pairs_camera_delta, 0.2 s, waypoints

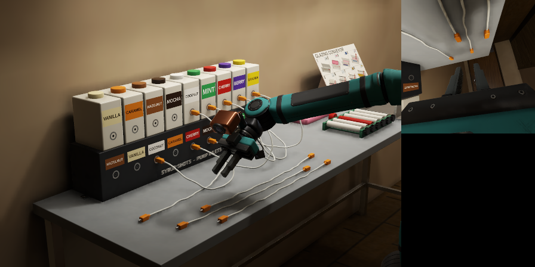R 58 109 1609, -56 75 -36, 71 21 -68, 25. Camera 700, -2 -95 -30

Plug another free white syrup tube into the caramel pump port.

position x=-18 y=+36 z=+15 rotation rx=-0.8 ry=-2.7 rz=-0.6
